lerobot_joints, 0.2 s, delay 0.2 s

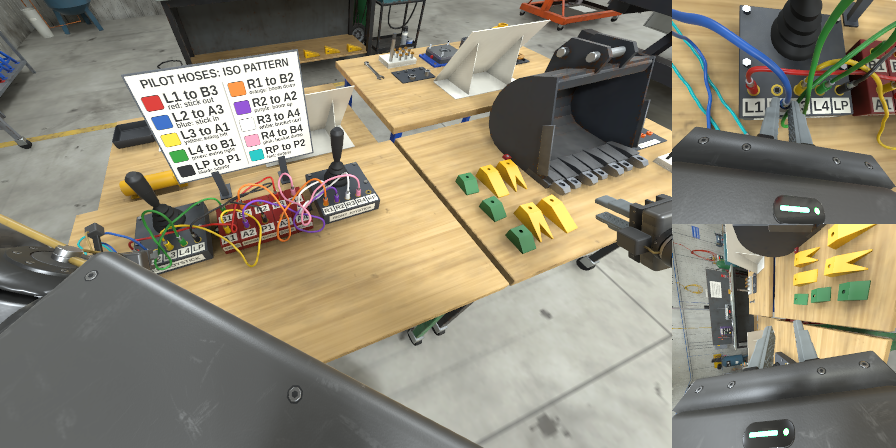R joints 79 65 -88 116 -20 -28 -21, 635 -302 306, 83 35 -44, -20 -56 -81, 27. L joints 29 100 -117 124 45 -38 -86, 223 627 91, 55 37 -75, 55 -84 -1, 13. Torso joints 807. Base. Head 25 53. Camera 118 32 694, 54 25 -80, 42 -91 0
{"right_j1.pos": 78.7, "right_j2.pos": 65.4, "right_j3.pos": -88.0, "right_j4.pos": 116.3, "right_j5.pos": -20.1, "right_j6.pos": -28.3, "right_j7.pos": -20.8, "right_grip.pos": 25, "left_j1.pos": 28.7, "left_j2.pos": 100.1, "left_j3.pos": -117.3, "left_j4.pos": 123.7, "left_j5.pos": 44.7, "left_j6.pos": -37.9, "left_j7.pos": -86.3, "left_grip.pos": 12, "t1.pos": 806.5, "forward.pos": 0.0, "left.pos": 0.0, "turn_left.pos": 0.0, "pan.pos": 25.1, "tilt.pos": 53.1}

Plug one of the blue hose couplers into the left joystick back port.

{"right_j1.pos": 78.7, "right_j2.pos": 65.3, "right_j3.pos": -88.0, "right_j4.pos": 116.2, "right_j5.pos": -20.1, "right_j6.pos": -28.3, "right_j7.pos": -20.8, "right_grip.pos": 25, "left_j1.pos": 29.8, "left_j2.pos": 101.5, "left_j3.pos": -111.9, "left_j4.pos": 119.3, "left_j5.pos": 34.5, "left_j6.pos": -35.4, "left_j7.pos": -79.2, "left_grip.pos": 0, "t1.pos": 806.5, "forward.pos": 0.0, "left.pos": 0.0, "turn_left.pos": 0.0, "pan.pos": 25.0, "tilt.pos": 53.1}
